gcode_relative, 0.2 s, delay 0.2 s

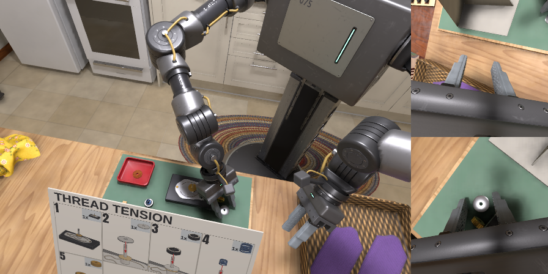R 537 95 832, 3 50 -87, 100 -6 0, 44. L 516 265 957, 65 0 -76, -63 -56 -54, 44. Base. Camera 805 229 1540, -45 -41 -79, -72 69 6

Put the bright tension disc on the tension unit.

G4 P0
